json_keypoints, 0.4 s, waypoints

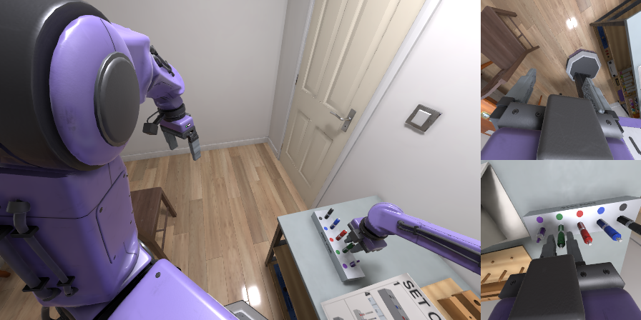R 526 -202 120, 0 0 -100, 77 63 0, 24. L 382 411 422, 0 0 -100, 0 -100 0, 94. Base. Camera 122 42 758, 63 37 -68, 51 -86 0
{"right": {"points": [525.8, -201.5, 240.2, 508.8, -215.8, 120.2, 542.7, -188.0, 120.1]}, "left": {"points": [381.9, 411.2, 542.4, 381.8, 354.1, 422.4, 381.8, 468.1, 422.3]}, "base": [0.0, 0.0, 0.000]}

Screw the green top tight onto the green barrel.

{"right": {"points": [525.4, -201.5, 240.5, 526.3, -223.9, 120.6, 525.0, -180.2, 120.4]}, "left": {"points": [381.7, 411.1, 542.4, 381.7, 354.0, 422.5, 381.7, 468.0, 422.4]}, "base": [0.3, 0.0, 0.000]}
